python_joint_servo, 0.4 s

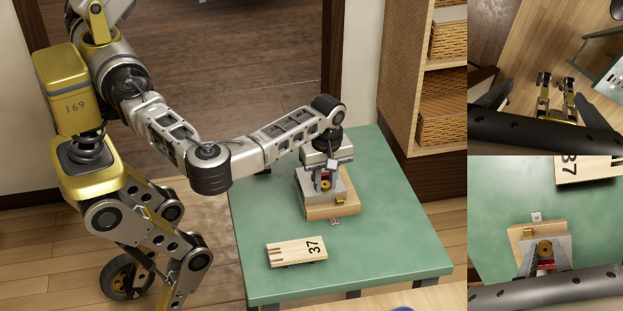R joints 97 84 -97 96 -89 90 -66, 386 -475 906, 0 0 -100, -98 20 0, 25. L joints 144 43 -112 105 -49 98 -123, 360 183 1136, 0 0 -100, 0 -100 0, 110. Torso joints 358. Camera -181 -1343 1873, 29 71 -64, 90 -43 -7
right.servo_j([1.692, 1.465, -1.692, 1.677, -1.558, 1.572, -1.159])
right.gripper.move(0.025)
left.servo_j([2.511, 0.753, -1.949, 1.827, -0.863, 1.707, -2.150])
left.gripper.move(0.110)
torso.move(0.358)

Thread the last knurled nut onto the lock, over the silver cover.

right.servo_j([1.744, 1.465, -1.752, 1.676, -1.552, 1.562, -0.283])
right.gripper.move(0.000)
left.servo_j([2.510, 0.753, -1.949, 1.826, -0.863, 1.707, -2.150])
